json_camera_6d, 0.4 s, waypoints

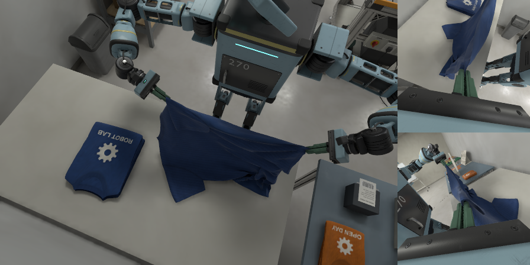R -131 -138 961, 81 58 8, -57 81 -17, 3. L 420 66 884, -69 19 70, 17 -89 42, 2. Base. Camera 1159, 4 -42 -91
{"right": {"position": [-0.131, -0.138, 0.961], "rotation": [0.166, -0.094, -0.982, -0.565, 0.807, -0.173], "gripper": 0.003}, "left": {"position": [0.420, 0.066, 0.884], "rotation": [-0.700, -0.410, -0.585, 0.173, -0.892, 0.417], "gripper": 0.002}, "base": [0.000, 0.000, 0.000]}

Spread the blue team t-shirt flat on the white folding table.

{"right": {"position": [-0.141, -0.137, 0.880], "rotation": [0.207, -0.211, -0.955, -0.571, 0.767, -0.293], "gripper": 0.006}, "left": {"position": [0.414, 0.064, 0.801], "rotation": [-0.664, -0.371, -0.649, 0.095, -0.903, 0.418], "gripper": 0.000}, "base": [0.000, 0.000, 0.000]}
